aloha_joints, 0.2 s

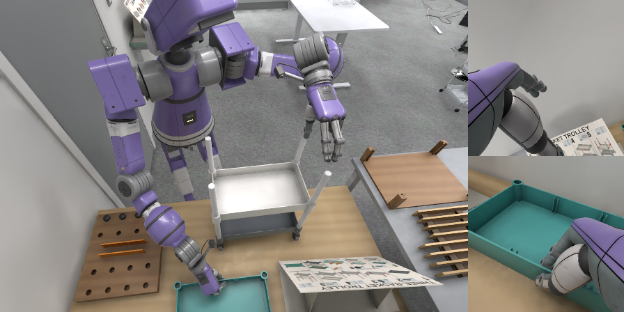R joints 41 17 -41 54 27 -26 45, 537 -111 -1, 3 42 -91, 98 -21 -6, 0, tips 16 39 124, 21 52 126, 3 51 123, -13 49 122. L joints 90 61 -38 125 65 -82 40, 481 199 576, 33 -9 -94, -91 24 -34, 96, tips 15 12 123, 23 -106 124, 6 -106 125, -10 -40 66. Torso joints 499. Base. Camera 722 -150 989, -57 28 -77, 45 89 0
[1.563, 1.067, -0.671, 2.186, 1.140, -1.433, 0.700, 1.00, 0.015, 0.012, 0.123, 0.023, -0.106, 0.124, 0.006, -0.106, 0.125, -0.010, -0.040, 0.066, 0.717, 0.291, -0.711, 0.941, 0.479, -0.460, 0.783, 0.00, 0.016, 0.039, 0.124, 0.021, 0.052, 0.126, 0.003, 0.051, 0.123, -0.013, 0.049, 0.122, 0.499, 0.000, 0.000, 0.000]

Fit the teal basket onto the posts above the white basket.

[1.563, 1.067, -0.671, 2.187, 1.140, -1.433, 0.700, 1.00, 0.015, 0.012, 0.123, 0.023, -0.106, 0.125, 0.006, -0.106, 0.125, -0.010, -0.040, 0.066, 0.718, 0.292, -0.712, 0.942, 0.482, -0.460, 0.781, 0.00, 0.022, 0.078, 0.100, 0.018, 0.022, 0.110, 0.004, 0.042, 0.119, -0.011, 0.041, 0.118, 0.499, 0.000, 0.000, 0.000]
